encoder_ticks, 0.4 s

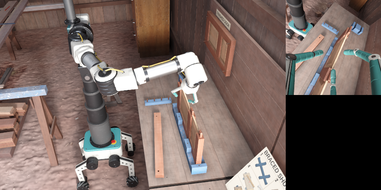R joints 85 70 -75 78 123 -94 10, 547 -417 1108, -1 60 -80, 100 3 1, 68, tips 0 -40 200, 35 20 199, -35 20 200. Torso joints 443. Base. Camera 288 -1488 1972, 3 79 -62, 100 -8 -5
3011,2849,1200,2937,3442,982,2158,68,0,-40,200,35,20,199,-35,20,200,443,0,0,2048

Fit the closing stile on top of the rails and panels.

3012,2847,1200,2943,3441,985,2164,68,0,-40,200,35,20,200,-35,20,200,443,-63,-89,2052
